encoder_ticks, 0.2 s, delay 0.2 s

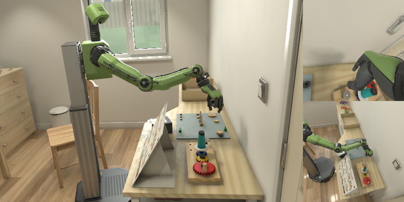R joints 53 33 52 -79 36, 640 -542 231, 1 2 -100, 53 -85 -1, 21, tips 15 21 124, 15 72 125, 6 44 74, -10 40 66. Torso joints 744. Base. Camera 119 -1747 737, 14 94 -32, 98 -17 -6
2654,2429,2641,1151,2455,21,15,21,124,15,72,125,6,44,74,-10,40,66,744,0,0,2048

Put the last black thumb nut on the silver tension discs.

2738,2348,2560,1212,2305,21,15,21,124,15,72,125,6,44,74,-10,40,66,744,0,0,2048
